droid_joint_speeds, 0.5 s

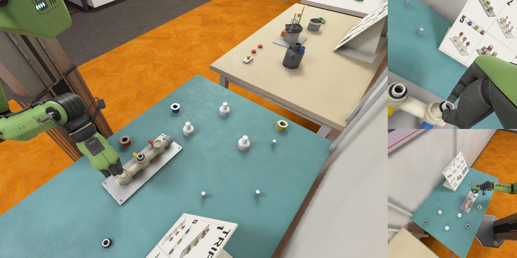R joints -10 23 127 -86 39, 408 -283 93, 0 0 -100, 87 -49 0, 4, tips 15 32 124, 16 58 125, 7 44 65, -10 42 58. Torso joints 814. Base. Camera 741 -488 641, -22 59 -77, 95 31 -4

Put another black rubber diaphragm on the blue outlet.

[-0.02, -0.04, -0.04, 0.07, -0.07, 1.00, 0.000, 0.000, 0.000, 0.000, 0.000, 0.000, 0.000, 0.000, 0.000, 0.000, 0.000, 0.000, 0.000, 0.000, 0.000, 0.000]
